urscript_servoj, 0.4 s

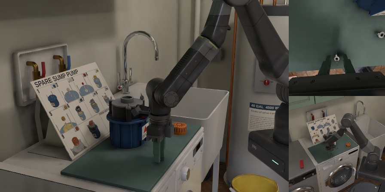R joints -3 48 92 0 40 41, 543 -44 29, 0 0 -100, -62 -79 0, 31. Torso joints 503. Camera 855 976 530, -24 -93 -27, -97 25 -1
servoj([-0.0447, 0.8315, 1.6069, -0.0042, 0.7008, 0.7125])
rq_move(183)
set_torso([0.503])

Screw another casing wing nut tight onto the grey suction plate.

servoj([-0.0454, 0.8376, 1.6089, -0.0043, 0.6928, 0.7133])
rq_move(255)
